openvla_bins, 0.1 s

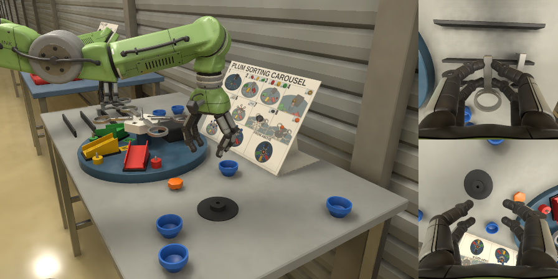R 1 17 827, 0 92 39, -90 -16 40, 51, tips 19 -33 147, 18 34 147, -18 34 146, -18 -34 147. L -424 -159 1430, -9 94 33, -53 -32 78, 9, tips 19 11 145, 18 -14 145, -18 -13 145, -18 12 145. Base. Camera 489, 0 -92 -39

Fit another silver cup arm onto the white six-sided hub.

128 128 128 128 128 128 103 128 128 128 128 128 128 128 128 128 128 128 128 138 126 119 128 123 126 0 128 128 128 128 128 128 128 128 128 128 128 128 128 128 128
